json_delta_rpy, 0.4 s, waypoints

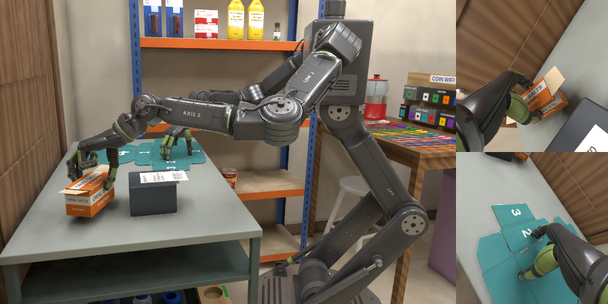R 533 -25 16, 2 1 -100, 64 76 1, 90, tips 15 -5 124, 23 98 126, 7 101 125, -10 40 66, -22 39 60. L 618 464 78, 17 20 -96, -99 2 -17, 55, tips 16 -12 124, 23 -82 126, 6 -83 125, -10 -43 56, -22 -41 51. Base. Camera 215 1235 372, 10 -96 -26, -99 -11 2

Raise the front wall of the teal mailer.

{"right": {"position": {"x": -23.1, "y": 29.7, "z": -4.4}, "rotation": {"roll": -0.5, "pitch": 1.1, "yaw": -4.6}, "grip": 0.91, "thumb": {"thumb_x": 0.0, "thumb_y": 1.0, "thumb_z": 1.0}, "index": {"index_x": 0.0, "index_y": 0.2, "index_z": 0.0}, "middle": {"middle_x": 2.0, "middle_y": -2.9, "middle_z": 1.0}, "ring": {"ring_x": -0.1, "ring_y": -0.2, "ring_z": 0.8}, "little": {"little_x": 0.5, "little_y": 0.2, "little_z": 0.1}}, "left": {"position": {"x": -4.7, "y": 11.6, "z": -21.0}, "rotation": {"roll": 0.0, "pitch": 0.1, "yaw": 1.0}, "grip": 0.42, "thumb": {"thumb_x": 0.7, "thumb_y": -15.0, "thumb_z": -1.8}, "index": {"index_x": -0.6, "index_y": 6.4, "index_z": -0.3}, "middle": {"middle_x": -0.1, "middle_y": 7.7, "middle_z": -1.1}, "ring": {"ring_x": 0.2, "ring_y": 0.5, "ring_z": 0.1}, "little": {"little_x": 0.4, "little_y": 0.0, "little_z": 0.0}}, "base": {"forward": 0.0, "left": 0.2, "turn_left": 0.0}}
